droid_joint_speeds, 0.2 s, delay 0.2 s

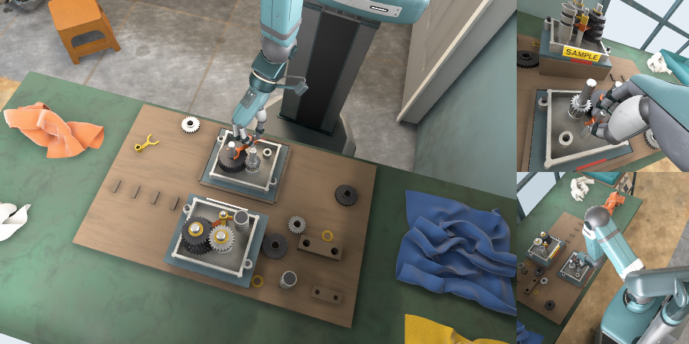R joints 14 47 137 -43 24, 470 -71 112, 13 22 -97, 84 -54 -1, 9, tips 16 34 124, 24 58 126, 6 57 125. Torso joints 781. Base. Camera 864 81 858, -38 -13 -92, -38 93 3

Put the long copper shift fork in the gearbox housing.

[0.00, 0.06, -0.02, -0.04, -0.02, 1.00, 0.000, 0.000, 0.000, 0.000, 0.000, 0.000, 0.000, 0.000, 0.000, 0.000, 0.000, 0.000, 0.00]
